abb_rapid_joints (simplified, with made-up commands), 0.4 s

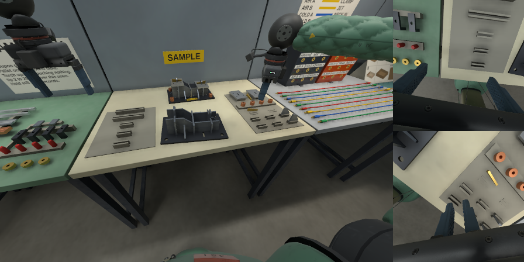R joints 133 68 -118 124 -70 92 -8, 591 -354 138, -1 1 -100, 87 -49 -1, 17. L joints 143 62 -121 124 -62 92 53, 572 311 214, 0 0 -100, -4 -100 0, 110. Torso joints 477. Camera 141 -13 389, 73 -12 -67, -16 -99 0
T_ROB_R: MoveAbsJ [133.4,67.7,-118.3,124.0,-70.1,91.5,-7.8], v10, fine, tool0;
T_ROB_R: g_MoveTo 16.9;
T_ROB_L: MoveAbsJ [143.2,61.8,-120.8,123.6,-61.6,92.1,53.1], v10, fine, tool0;
T_ROB_L: g_MoveTo 110.0;
Set_torso [477.1];

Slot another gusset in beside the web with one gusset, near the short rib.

T_ROB_R: MoveAbsJ [134.1,74.5,-119.1,119.6,-74.1,96.4,-34.4], v300, fine, tool0;
